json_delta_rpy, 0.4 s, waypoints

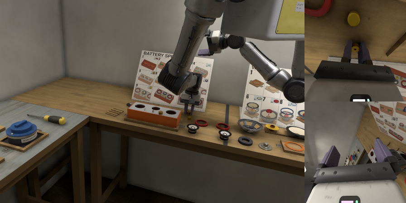R 410 -71 362, 83 52 -21, 12 -54 -83, 94. L 391 -51 17, 0 0 -100, 75 66 0, 20. Base. Camera -474 742 519, 78 -50 -37, -52 -85 7

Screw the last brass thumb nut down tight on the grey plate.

{"right": {"position": {"x": 0.1, "y": 0.1, "z": 0.1}}, "left": {"position": {"x": 1.7, "y": 29.5, "z": 44.1}, "rotation": {"roll": -0.1, "pitch": 0.4, "yaw": 22.8}, "grip": 0.15}, "base": {"forward": 0.2, "left": 0.1, "turn_left": 0.0}}
